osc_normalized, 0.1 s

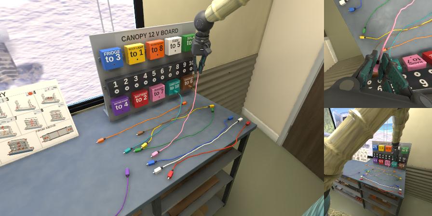R 762 -546 1114, 13 -12 -98, 66 75 0, 14. Camera 230 162 1439, 64 -54 -55, -66 -75 -3

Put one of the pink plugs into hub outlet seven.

[0.109, 0.062, -0.008, -0.004, 0.003, 0.149, 1.00]
